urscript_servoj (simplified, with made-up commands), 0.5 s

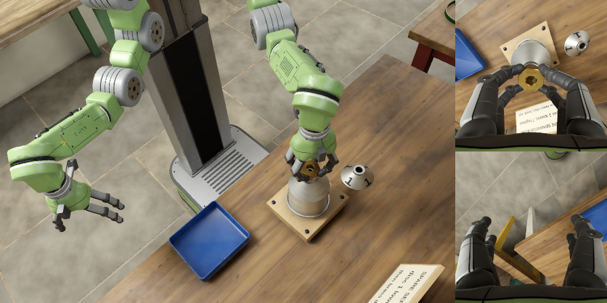R joints 59 -15 78 50 118 150 5, 299 -555 158, 0 0 -100, 59 81 0, 126, tips 18 -74 147, 18 74 147, -18 74 147, -18 -74 147. L joints -29 52 12 44 127 139 40, 607 -96 192, -1 0 -100, 45 90 0, 21, tips 19 18 145, 18 -19 146, -18 -18 146, -18 18 146. Torso joints 761. Base. Camera 889 -472 943, -50 29 -81, 66 74 -14
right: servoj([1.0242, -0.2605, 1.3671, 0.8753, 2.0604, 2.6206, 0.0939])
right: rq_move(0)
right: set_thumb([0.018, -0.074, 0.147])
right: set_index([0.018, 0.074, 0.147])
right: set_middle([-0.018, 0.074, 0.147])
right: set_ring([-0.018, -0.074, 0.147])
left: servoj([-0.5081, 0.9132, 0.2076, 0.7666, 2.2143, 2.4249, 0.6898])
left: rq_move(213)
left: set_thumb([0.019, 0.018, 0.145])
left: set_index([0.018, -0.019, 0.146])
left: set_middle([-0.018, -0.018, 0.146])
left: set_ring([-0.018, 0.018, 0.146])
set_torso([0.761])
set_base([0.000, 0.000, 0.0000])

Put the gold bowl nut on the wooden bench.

right: servoj([1.0256, -0.2610, 1.3668, 0.8760, 2.0613, 2.6200, 0.0933])
left: servoj([-0.5072, 0.9632, 0.0818, 0.8687, 2.1813, 2.4757, 1.7517])
left: rq_move(243)
left: set_thumb([0.018, -0.003, 0.135])
left: set_index([0.018, 0.014, 0.130])
left: set_middle([-0.018, 0.015, 0.129])
left: set_ring([-0.018, -0.013, 0.130])
set_base([0.000, 0.000, 0.0002])
